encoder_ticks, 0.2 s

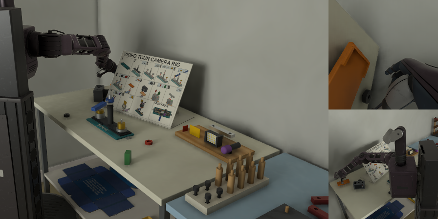R joints 84 29 -124 51 -138 52 -134, 669 -366 46, -2 -71 -71, 100 -2 0, 60, tips 13 -10 103, 13 89 104, 5 37 63, -8 34 55, -18 33 50. Torso joints 582. Base. Camera -1403 -775 636, 94 8 -34, 10 -99 3
3007,2379,638,2633,478,2638,524,60,13,-10,103,13,89,104,5,37,63,-8,34,55,-18,33,50,582,0,0,2048

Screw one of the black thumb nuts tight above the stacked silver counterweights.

3004,2379,638,2628,478,2634,524,57,13,-8,104,13,85,105,5,37,63,-8,34,55,-18,33,49,582,0,0,2048
